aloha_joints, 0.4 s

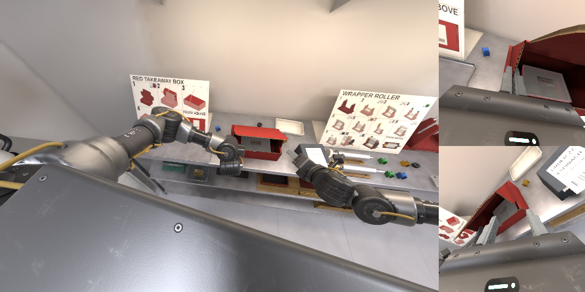R joints 68 50 -119 130 25 -60 -70, 496 -188 183, 76 30 -58, -6 -85 -52, 60. L joints 59 11 -104 94 -58 -97 -12, 559 86 104, 90 15 -42, 18 -98 3, 3. Torso joints 905. Base. Head 17 57. Camera 116 20 727, 52 16 -84, 30 -96 0
[1.035, 0.184, -1.812, 1.644, -1.012, -1.692, -0.203, 0.03, 1.184, 0.870, -2.079, 2.271, 0.442, -1.039, -1.227, 0.54, 0.905, 0.000, 0.000, 0.000, 0.300, 0.995]

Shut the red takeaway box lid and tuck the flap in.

[1.041, 0.184, -1.819, 1.645, -1.011, -1.682, -0.195, 0.05, 1.375, 0.875, -2.131, 2.296, 0.099, -0.906, -0.595, 0.54, 0.905, 0.000, 0.000, 0.000, 0.301, 0.994]
